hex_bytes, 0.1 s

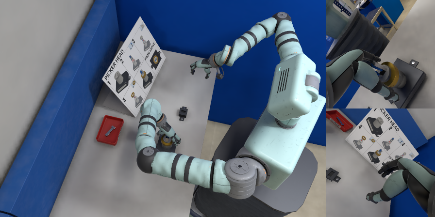R 205 1170 841, 0 100 0, -91 0 41, 54, tips 13 6 104, 18 72 105, 4 72 106. L 57 1300 567, 0 100 0, -87 0 49, 81, tips 13 11 103, 18 -88 105, 4 -90 105. Base. Camera 1397, 2 87 49, 100 -3 0

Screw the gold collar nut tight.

80080080080080080053B8008008008008008008008008008027FE78280080271D000800800800800800800800800800800800800
